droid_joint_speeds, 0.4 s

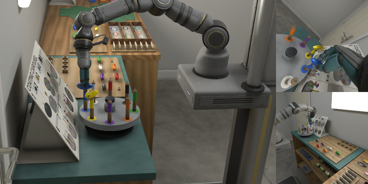R joints 13 57 46 60 -3 59 -70, 580 192 173, 1 -1 -100, 14 99 -1, 11, tips 13 27 104, 20 51 105, 6 52 105. Torso joints 582. Base. Camera 619 1561 785, -15 -89 -43, -99 14 5

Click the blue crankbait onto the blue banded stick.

[0.00, 0.01, 0.00, 0.00, 0.00, -0.01, -0.01, 1.00, 0.001, 0.038, -0.017, -0.004, -0.023, -0.008, -0.003, -0.020, -0.011, 0.000, 0.000, 0.000, 0.000]
